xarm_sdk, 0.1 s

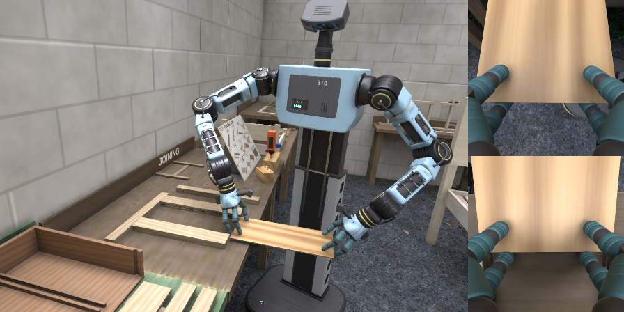R 405 -108 803, -11 31 -94, 95 32 -1, 76, tips 19 -46 131, 19 46 131, -19 46 131, -19 -46 131. L 304 192 797, 21 -61 -76, -95 -32 0, 76, tips 18 46 131, 19 -46 131, -19 -46 131, -19 46 131. Base. Camera 1227 416 1376, -79 -53 -31, -57 82 4
right.set_servo_cartesian([405.3, -108.3, 802.9, -179.6, -19.4, 108.5])
right.set_gripper_position(577)
right.move_thumb(18.9, -45.9, 130.8)
right.move_index(18.6, 46.2, 130.6)
right.move_middle(-18.6, 46.2, 131.3)
right.move_ring(-18.6, -46.0, 131.4)
left.set_servo_cartesian([304.3, 192.4, 797.2, -179.9, -40.4, -71.4])
left.set_gripper_position(579)
left.move_thumb(18.4, 46.2, 131.0)
left.move_index(18.6, -46.1, 131.0)
left.move_middle(-18.6, -46.1, 130.8)
left.move_ring(-18.6, 45.9, 131.0)
base.move(0.0, 0.0, 0.0)

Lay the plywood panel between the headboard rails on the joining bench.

right.set_servo_cartesian([405.2, -107.8, 804.4, -179.7, -19.6, 108.6])
right.set_gripper_position(576)
right.move_thumb(18.9, -45.7, 130.8)
right.move_index(18.6, 46.5, 131.2)
right.move_middle(-18.6, 45.9, 131.3)
right.move_ring(-18.6, -46.4, 131.4)
left.set_servo_cartesian([305.1, 188.8, 797.6, -179.9, -40.3, -71.3])
left.set_gripper_position(571)
left.move_thumb(18.1, 45.2, 131.1)
left.move_index(18.6, -45.6, 130.7)
left.move_middle(-18.6, -46.4, 130.6)
left.move_ring(-18.6, 46.7, 131.0)
base.move(-0.1, 0.0, 0.0)
